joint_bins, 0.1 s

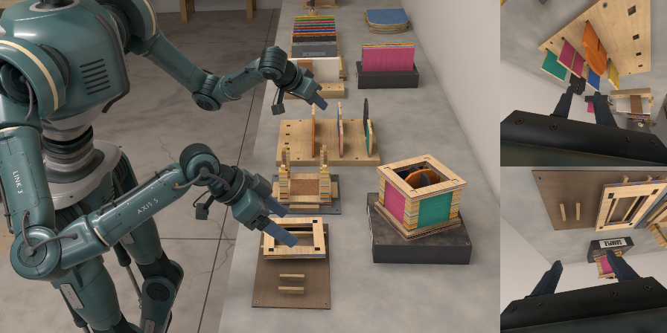R joints 30 38 -29 109 41 -71 14, 553 -197 130, 63 28 -73, -40 92 0, 82. L joints 32 22 -26 106 -12 -114 66, 520 317 145, 39 58 -72, -82 57 1, 36. Torso joints 486. Base. Camera 759 -1009 758, -27 82 -51, 96 27 -6

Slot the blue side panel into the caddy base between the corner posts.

128 128 128 128 128 128 128 190 132 127 129 114 123 128 136 84 128 128 128 128
